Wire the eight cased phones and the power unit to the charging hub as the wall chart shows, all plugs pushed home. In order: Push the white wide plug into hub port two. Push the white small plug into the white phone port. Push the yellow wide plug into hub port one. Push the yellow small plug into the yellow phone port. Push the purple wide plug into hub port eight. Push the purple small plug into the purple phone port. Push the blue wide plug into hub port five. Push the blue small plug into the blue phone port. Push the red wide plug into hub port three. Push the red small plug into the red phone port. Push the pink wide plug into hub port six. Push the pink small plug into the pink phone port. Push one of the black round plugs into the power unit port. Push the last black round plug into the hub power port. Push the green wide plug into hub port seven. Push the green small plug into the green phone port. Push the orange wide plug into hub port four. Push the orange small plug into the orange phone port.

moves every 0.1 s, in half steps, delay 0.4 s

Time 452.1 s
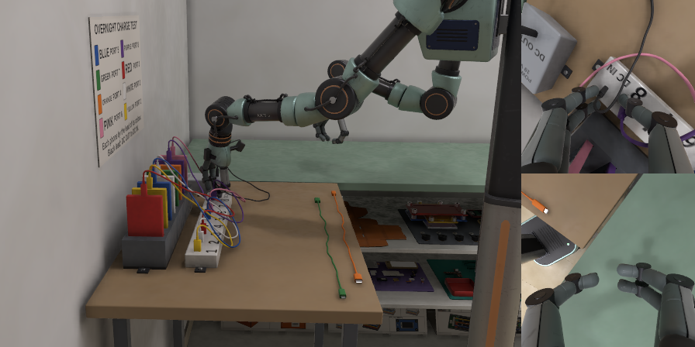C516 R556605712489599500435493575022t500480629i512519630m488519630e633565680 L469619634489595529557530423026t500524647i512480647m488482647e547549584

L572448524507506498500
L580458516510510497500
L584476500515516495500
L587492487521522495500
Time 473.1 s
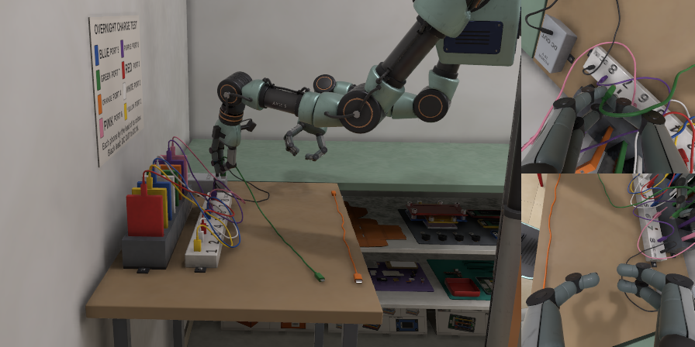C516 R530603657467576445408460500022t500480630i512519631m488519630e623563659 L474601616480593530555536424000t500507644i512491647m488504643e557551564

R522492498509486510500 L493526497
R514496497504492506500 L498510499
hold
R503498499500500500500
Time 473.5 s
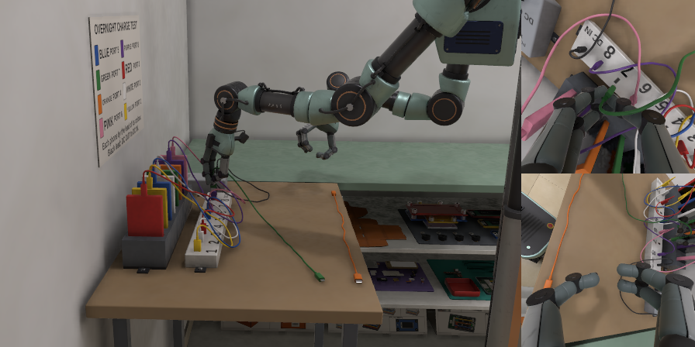C516 R539601656465578448418448477022t500480630i512519631m488519630e633565658 L468609613475595519557530424000t500507644i512491647m488504643e553548566

hold
hold
hold
hold
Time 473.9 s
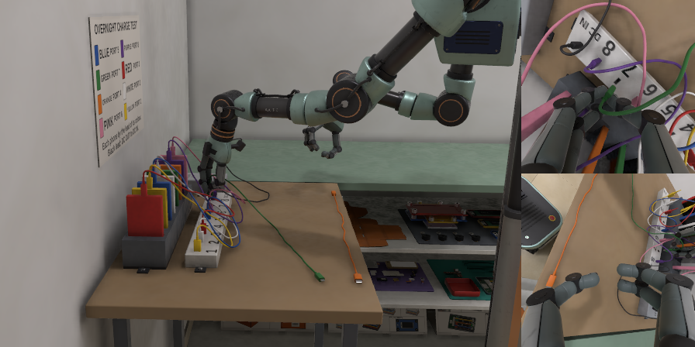C516 R542600656465578449422445470022t500480630i512519631m488519630e636565658 L466613613475595519557531424000t500507644i512491647m488504643e551546566

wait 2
L504500500
L505504498502500501500
L506506496
L506506496502498501500
L507506498504498501500
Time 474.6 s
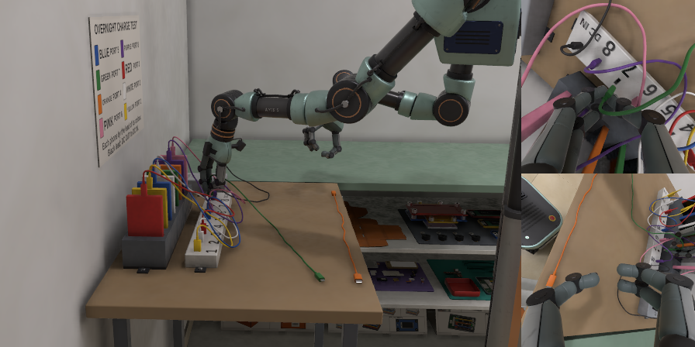C516 R542600656465578449422445470022t500480630i512519631m488519630e636565657 L466613613475595519557531424000t500507644i512491647m488504643e552547566

L507506498
L505506498
L503508497
L503508497
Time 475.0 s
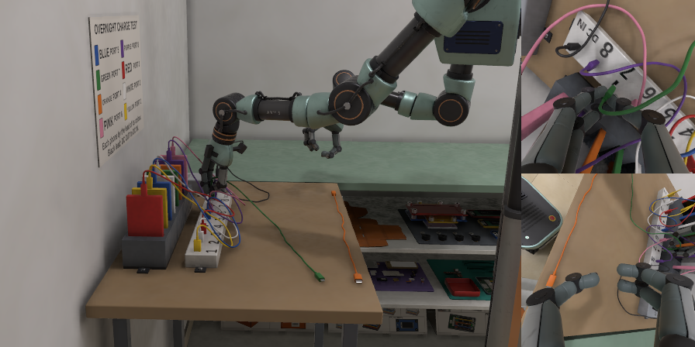C516 R542600656465578449422445470022t500480630i512519631m488519630e636565657 L467615613475595521558532425000t500507644i512491647m488504643e553547565

L501508498
L501508498
L503508499
L503506497
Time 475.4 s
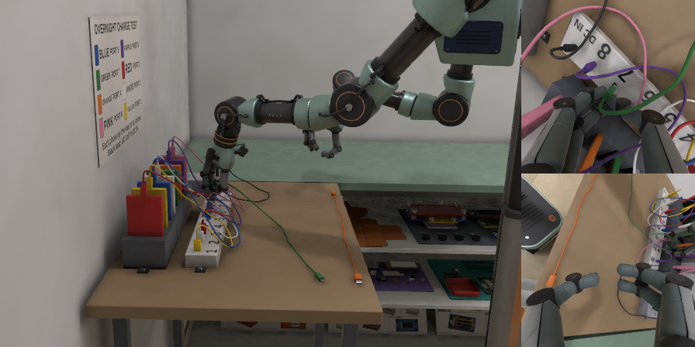C516 R542600656465578449422445470022t500480630i512519631m488519630e636565657 L468617613474594521558533425000t500507644i512491647m488504643e553548565

L505508498
L505512498
L506516496500500500500
L507518494
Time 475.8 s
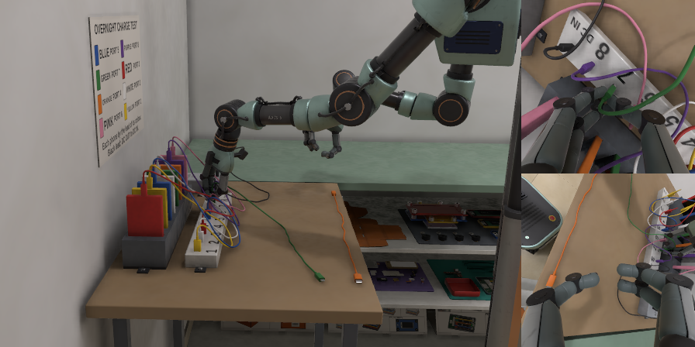C516 R542600656465578449422445470022t500480630i512519631m488519630e636565657 L468619613474594521558533425000t500506643i512491647m488504643e553548565

L508522495
L510524495
L511526494
L511530494
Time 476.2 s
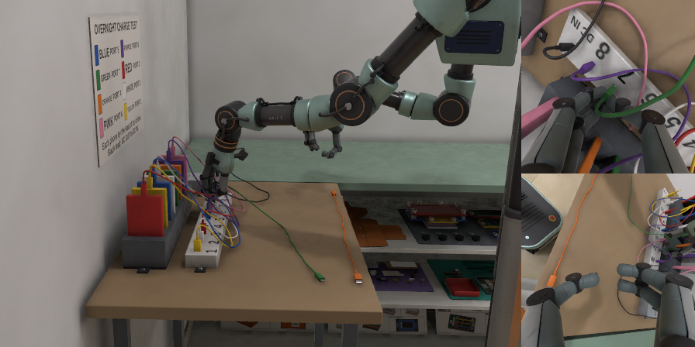C516 R542600656465578449422445470022t500480630i512519631m488519630e636565658 L468619613473594522558534426000t500505643i512490647m488504643e553548565

L513532494t500478486
L513532494
L510520495
hold
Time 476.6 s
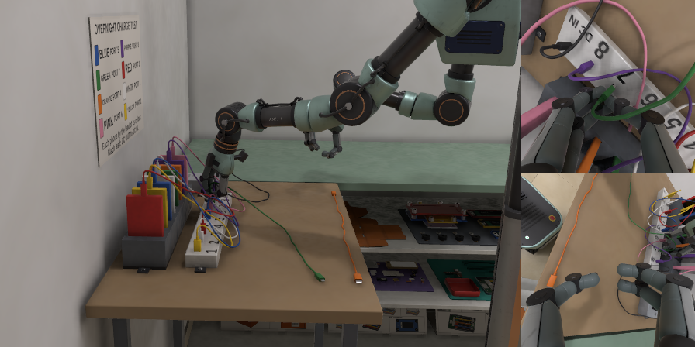C516 R542600656465578449422445470022t500480630i512519631m488519630e636565658 L467620613473594522557535426000t500503641i512488648m488504643e553548565

hold
hold
L512510496
L512504496
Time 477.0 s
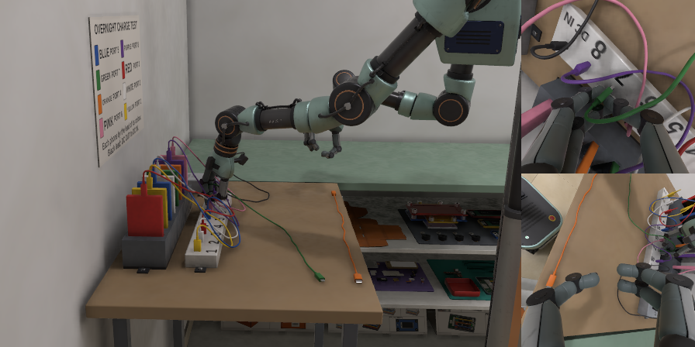C516 R542600656465578449422445470022t500480630i512519631m488519630e636565658 L468622612473594522558534426000t500502641i512487648m488505642e552548564

L512500496
L512500496
L510500495
L508502497
L506506496
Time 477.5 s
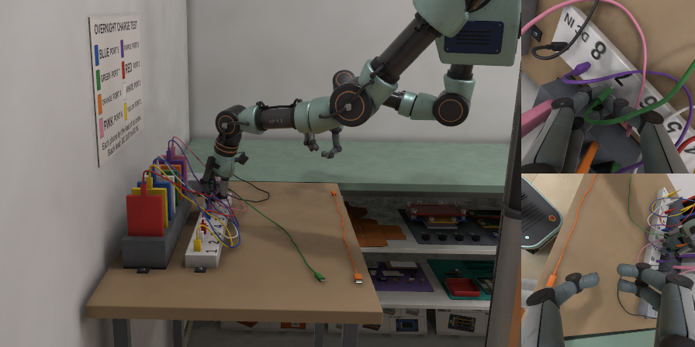C516 R542600656465578449422445470022t500480630i512519631m488519630e636565658 L468621612473594522558534426000t500502641i512487648m488505642e553548564

L506512496
L508516497
L508518497
L508520495
